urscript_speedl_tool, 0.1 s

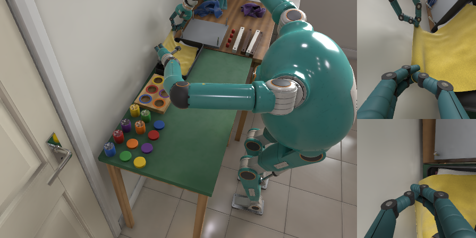R -14 882 1408, -44 89 15, 84 46 -28, 0, tips 0 -1 144, 12 -4 144, -12 2 147. L -81 895 1216, -26 33 91, 49 86 -17, 0, tips 0 -2 141, 12 -1 145, -12 -3 146. Base. Camera 1009, 1 76 65, 100 -1 0

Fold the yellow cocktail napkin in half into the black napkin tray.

speedl(in_tool([0.000, 0.000, 0.000, 0.00, 0.00, 0.00]), a=5) # right
rq_move(255) # right
set_thumb([0.000, 0.000, 0.000]) # right
set_index([0.000, 0.000, 0.000]) # right
set_middle([0.000, 0.000, 0.000]) # right
speedl(in_tool([0.000, 0.000, 0.000, 0.00, 0.00, 0.00]), a=5) # left
rq_move(255) # left
set_thumb([0.000, 0.000, 0.000]) # left
set_index([0.000, 0.000, 0.000]) # left
set_middle([0.000, 0.000, 0.000]) # left
set_base([0.000, 0.000, 0.00])
